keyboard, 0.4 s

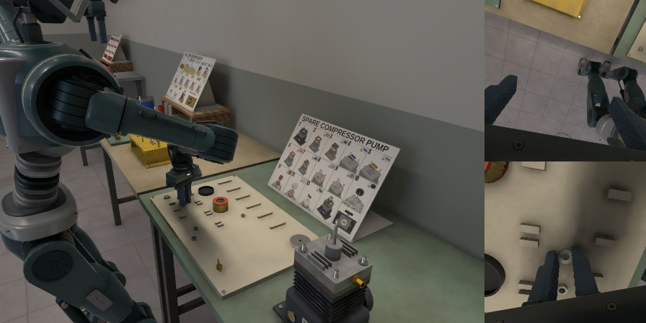R -193 593 1018, 0 100 -1, -59 -1 -80, 17. L -516 93 1309, 0 100 0, 60 0 -80, 110. Base. Camera 605, 0 40 92, 100 0 0

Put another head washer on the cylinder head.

R> d33 r40 s39 e2 x3
